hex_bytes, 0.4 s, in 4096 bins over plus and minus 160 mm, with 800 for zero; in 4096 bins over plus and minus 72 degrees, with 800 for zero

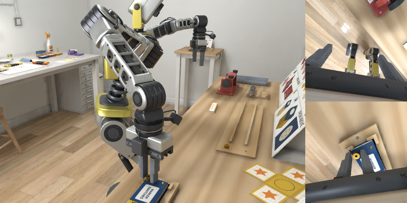R -6 394 574, 0 100 0, 77 0 -63, 22. L 247 267 1439, 0 100 0, 16 0 -99, 110. Base. Camera 435, 0 33 94, 100 -1 0

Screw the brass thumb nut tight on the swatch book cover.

7FE7FA8017FC7F92B5CCD800800800800800800000800800800
